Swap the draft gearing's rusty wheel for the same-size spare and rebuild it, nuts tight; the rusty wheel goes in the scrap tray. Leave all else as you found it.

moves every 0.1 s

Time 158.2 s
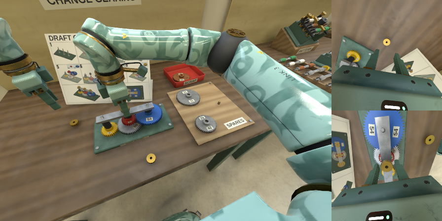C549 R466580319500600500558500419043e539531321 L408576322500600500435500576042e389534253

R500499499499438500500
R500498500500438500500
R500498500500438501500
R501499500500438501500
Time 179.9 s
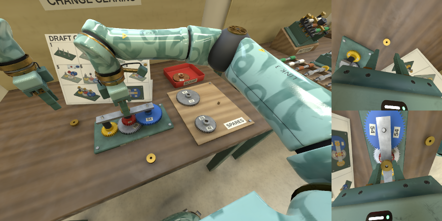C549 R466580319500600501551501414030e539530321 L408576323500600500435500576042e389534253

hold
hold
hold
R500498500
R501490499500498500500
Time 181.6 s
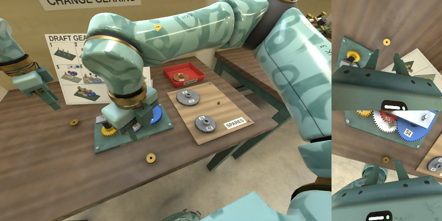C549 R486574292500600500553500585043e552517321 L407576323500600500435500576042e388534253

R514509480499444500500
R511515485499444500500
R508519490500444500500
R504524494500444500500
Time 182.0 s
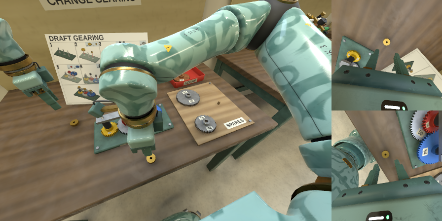C549 R491581286500600500474500597043e553517322 L408576323500600500435500576042e388534253

R502528497500444500500
R501531498499445500500
R500530499499447501500 L500501499
R500525499500454501500 L500509499
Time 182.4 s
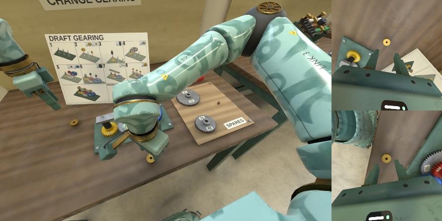C549 R491594286500600500414500550043e551521322 L407577322500600500435500576042e388534253

R500520500500464500500 L500520499
R500514499500475500500 L500532500
R500509499500484500500 L500540500
R501504500500492500500 L500540499
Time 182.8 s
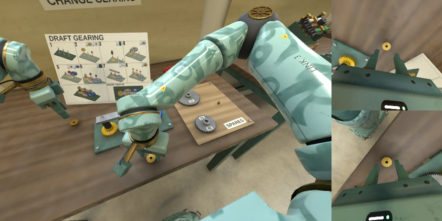C549 R491600286500600500402500519043e549522322 L408591322500600499435501576042e388542253

L500535499
L501525499
R500499499 L501515499
L500506500
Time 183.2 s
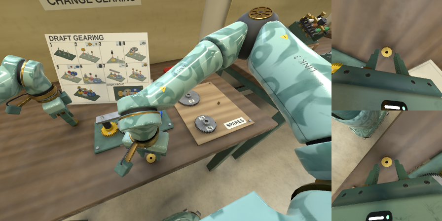C549 R491600286500600500402500519043e549522322 L408601322500600500435501576042e388548252

hold
hold
L501499499
hold
hold
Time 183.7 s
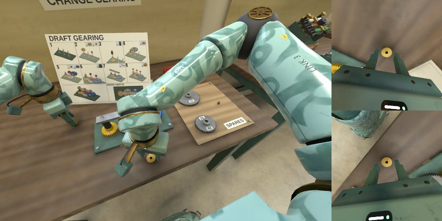C549 R491600286500600500402500519043e549522322 L408601322500600500435500576042e388549252

hold
R500505498 L500505499
R500510496 L500510499
R500512497 L500512499
R500510499 L501509499
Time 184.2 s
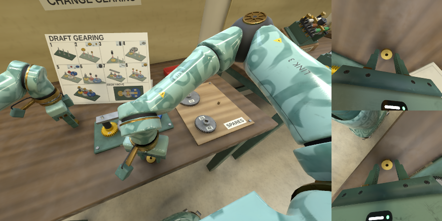C549 R491603285500600500402500519043e548524323 L408604322501600500435501576042e388551252

L501505499
hold
hold
R500500499500500501483 L500499499500500501484
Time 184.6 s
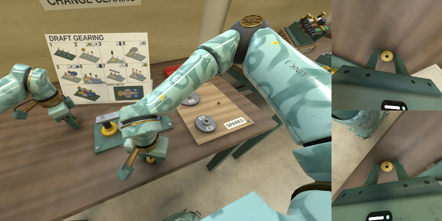C549 R490604285500600500402500519043e547525323 L408606322500600500435500576042e388551252

hold
L500499500500500500500
R501499500
hold
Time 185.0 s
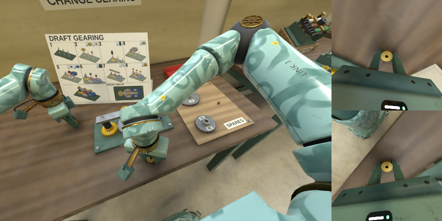C549 R491604285499600500402500519031e548526323 L408606322500600500435500576030e388551252

R501499500500500500495
hold
hold
R500489499 L501489499
R500477499 L501477499
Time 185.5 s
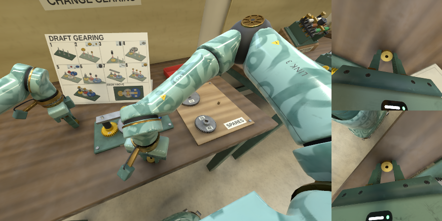C549 R491603285500600500402500519030e548525323 L408604322500600500435500576030e388551252

R500462499 L500462499
R500452500 L501452499
R500446503 L504446499
R499447508 L510446498
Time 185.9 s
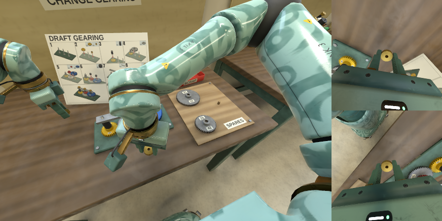C549 R491585286499600500402499519030e553513320 L408586322500600500435500576030e388540253

R498458523 L524457495
R496471539 L539470493
R495485550 L550485491
R495495554 L554494490
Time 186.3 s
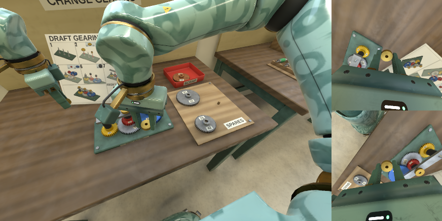C549 R489571300500600499402500519030e559507319 L422573319499600500435500576030e391533256

R495499555 L554499489500500499500
R495500554 L552500489
R496501547 L546499490
R496501538 L538500492
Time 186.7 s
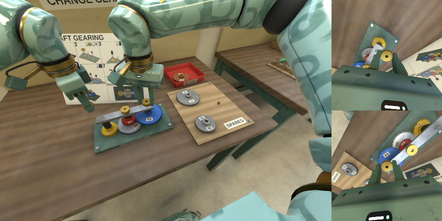C549 R486571321500600499402500519030e559509319 L443573315500600500435500576030e397535262

R497501526 L526500494
R498500516 L516499496
R500500507 L507499498
R500500502 L503499499
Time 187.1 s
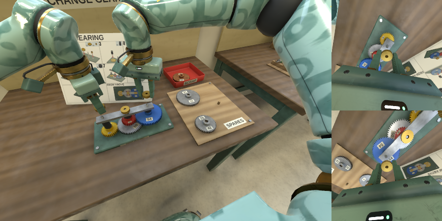C549 R486571329499600500402500519030e557509319 L451573313500600500435500576030e400535265

hold
hold
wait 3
R499504494 L497505497
R498509490 L494510494
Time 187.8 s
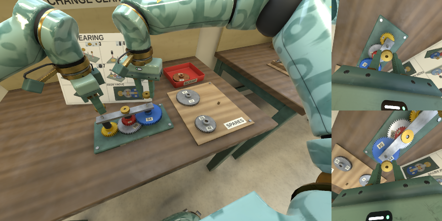C549 R485572329499600500402500519030e557510320 L451573313500600500435500576030e399536264

R498511491 L494512495
R499510495 L497510497
R501509497 L500509499
R501509499 L500508499
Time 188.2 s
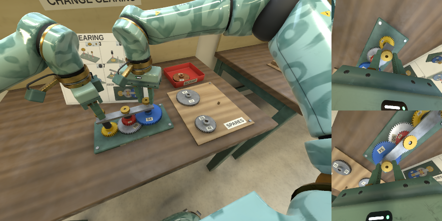C549 R485577326500600500402500519030e557512320 L449578312500600500435500576030e398539263

R500508500 L500508499
R500507499500504500500 L500507499
R500504499500524499500 L500504500
R500503500500547499500 L500503500500504500500
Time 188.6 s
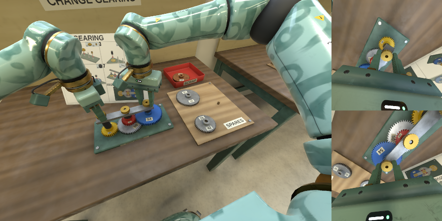C549 R485579327500600500405500531031e556514321 L449581312500600500435500576031e397541263

R500503499500560500500 L500503500500525500500
R501503499500563500500 L500503500500548500500
R501503499500563499500 L500503500500560500500
R501503499500563499500 L500503500500563501500
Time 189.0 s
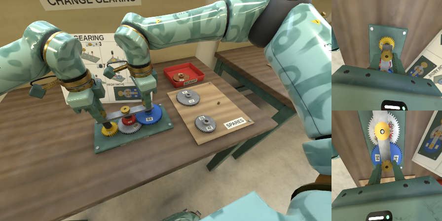C549 R485579327500600501463499593030e557516322 L449581312501600500485500599031e397537263

R501503498500563500500 L500503500500563501500e499491499
R501503498499564500500 L500502500500563501500
R501503498499563499500 L500502500500563500500
R501503497499563499500 L500502499500563500500
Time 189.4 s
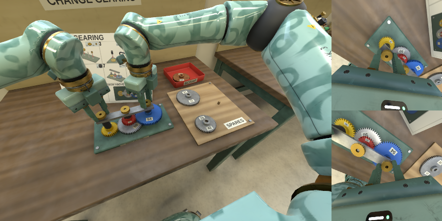C549 R485579327499600501550500587030e557518322 L449581312500600499568500573030e397532262

R501503497499563500500 L500502499501563500500
R501503497499563500500 L500502499501563500500
R501503496499563499500 L500502500500563500500
R501503496499563499500 L500502500500564500500
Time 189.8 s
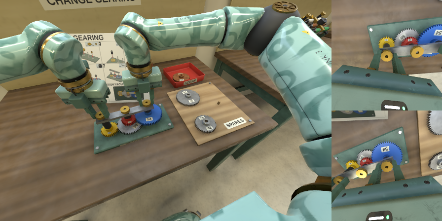C549 R485579327500600501599500514030e557521323 L449581312500600500600500492030e397527261

R500503496499563500500 L500502500500564500500
R500503496499563500500 L500502500500564500500
R500503496499563500500 L500502500501563500500
R499503496499563500500 L500502500501563500500
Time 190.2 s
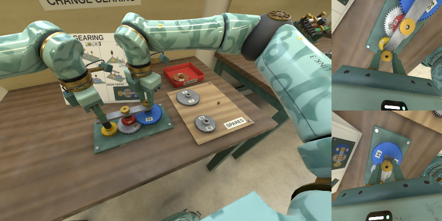C549 R485579327500600501573501432030e558524324 L449581312500600500556499417030e397523261

R499503496499563500500 L500502500501564500500
R499503497499559500500 L500502500501559501500
R499503497499538500500 L500502500500538501500
L500502500500516500500
